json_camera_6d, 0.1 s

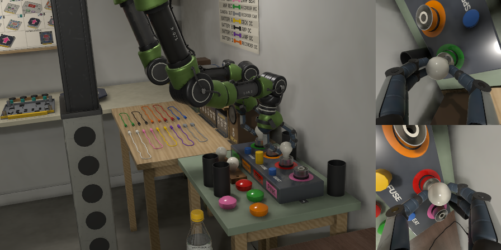R 342 78 1653, 53 80 29, 85 -53 -8, 35, tips 0 -26 145, 12 25 146, -12 26 146. L 284 17 1857, 50 86 9, -80 41 45, 35, tips 0 27 145, 12 -26 146, -12 -25 146. Base. Camera 713, -6 -95 -30
{"right": {"position": [0.342, 0.078, 1.653], "rotation": [-0.089, -0.286, 0.954, 0.845, -0.528, -0.080], "gripper": 0.035, "thumb": [0.000, -0.026, 0.145], "index": [0.012, 0.025, 0.146], "middle": [-0.012, 0.026, 0.146]}, "left": {"position": [0.284, 0.017, 1.857], "rotation": [-0.349, 0.294, -0.890, -0.795, 0.409, 0.448], "gripper": 0.035, "thumb": [0.000, 0.027, 0.145], "index": [0.012, -0.026, 0.146], "middle": [-0.012, -0.025, 0.146]}, "base": [0.000, 0.000, 0.000]}

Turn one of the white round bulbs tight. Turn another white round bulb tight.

{"right": {"position": [0.342, 0.078, 1.653], "rotation": [0.512, -0.288, 0.810, 0.726, -0.360, -0.587], "gripper": 0.020, "thumb": [0.000, -0.014, 0.142], "index": [0.012, 0.016, 0.143], "middle": [-0.012, 0.016, 0.144]}, "left": {"position": [0.285, 0.016, 1.858], "rotation": [-0.832, 0.213, -0.512, -0.458, 0.256, 0.851], "gripper": 0.020, "thumb": [0.000, 0.014, 0.142], "index": [0.012, -0.017, 0.144], "middle": [-0.012, -0.015, 0.144]}, "base": [0.000, 0.000, 0.000]}
